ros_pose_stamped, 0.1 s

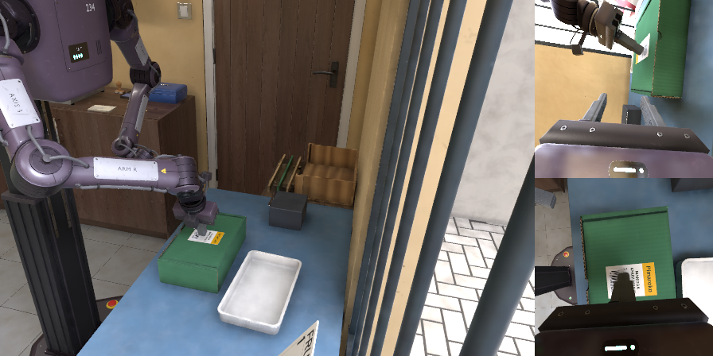R 415 -1 94, 1 37 -93, 100 -2 0, 0. L 314 139 147, 92 -35 -16, -17 0 -99, 60. Base. Camera 789 -897 767, -18 87 -46, 97 23 4
right_pose: {position: {x: 0.4153, y: -0.0006, z: 0.0937}, orientation: {x: -0.700, y: -0.688, z: -0.137, w: 0.133}}
right_gripper: {position: 0.0000}
left_pose: {position: {x: 0.3139, y: 0.1394, z: 0.1471}, orientation: {x: -0.450, y: 0.615, z: -0.544, w: 0.352}}
left_gripper: {position: 0.0602}
base: {forward: 0.0000, left: 0.0000, turn_left: 0.000}

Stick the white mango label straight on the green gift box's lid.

right_pose: {position: {x: 0.4144, y: -0.0001, z: 0.0968}, orientation: {x: -0.701, y: -0.688, z: -0.136, w: 0.133}}
left_pose: {position: {x: 0.3154, y: 0.1398, z: 0.1464}, orientation: {x: -0.450, y: 0.615, z: -0.544, w: 0.351}}
base: {forward: 0.0001, left: 0.0001, turn_left: 0.000}
